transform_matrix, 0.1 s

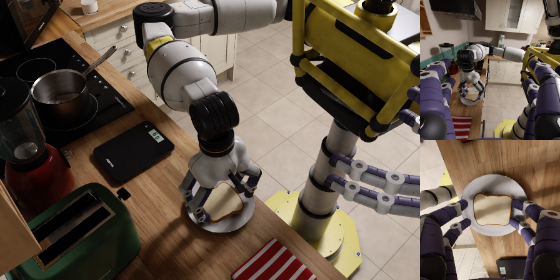R 573 61 42, -9 0 -100, 100 -2 -9, 115, tips 29 -70 234, 29 70 234, -29 70 234, -29 -70 234. L 404 315 430, 16 -98 -7, -98 -17 6, 202, tips 29 117 235, 29 -117 234, -29 -117 234, -29 117 234. Camera 915 554 949, -35 -57 -75, -85 52 0
right matrix: 0.019 0.996 -0.091 0.573 1.000 -0.019 0.000 0.061 -0.002 -0.091 -0.996 0.042; gripper: 0.115; thumb: 0.029 -0.070 0.234; index: 0.029 0.070 0.234; middle: -0.029 0.070 0.234; ring: -0.029 -0.070 0.234
left matrix: 0.072 -0.984 0.163 0.404 -0.058 -0.167 -0.984 0.315 0.996 0.062 -0.069 0.430; gripper: 0.202; thumb: 0.029 0.117 0.235; index: 0.029 -0.117 0.234; middle: -0.029 -0.117 0.234; ring: -0.029 0.117 0.234

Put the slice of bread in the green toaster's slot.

right matrix: 0.019 0.994 -0.110 0.561 1.000 -0.019 0.002 0.059 0.000 -0.110 -0.994 0.041
